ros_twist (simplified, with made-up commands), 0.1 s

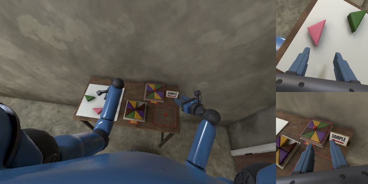R 491 -199 194, 69 44 -58, 54 -84 0, 38. L 464 287 77, -16 47 -87, 95 32 -1, 56. Base. Camera 99 9 855, 53 7 -85, 13 -99 0

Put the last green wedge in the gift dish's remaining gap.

right_twist: {linear: {x: 0.000, y: 0.000, z: 0.000}, angular: {x: 0.00, y: 0.00, z: 0.00}}
right_gripper: {position: 0.038}
left_twist: {linear: {x: 0.047, y: 0.187, z: 0.003}, angular: {x: 0.51, y: 0.11, z: -0.47}}
left_gripper: {position: 0.056}
cmd_vel: {linear: {x: 0.000, y: 0.000}, angular: {z: 0.00}}
